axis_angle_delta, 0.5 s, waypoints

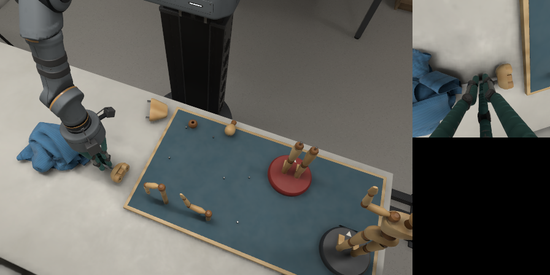R 542 -46 21, 7 10 -99, -44 89 6, 12. Base. Camera 800 379 891, -46 -17 -87, -36 93 1

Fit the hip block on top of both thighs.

position: -3.5 9.0 9.9; rotation: -0.59 0.15 0.79 33.4; gripper: 0.0
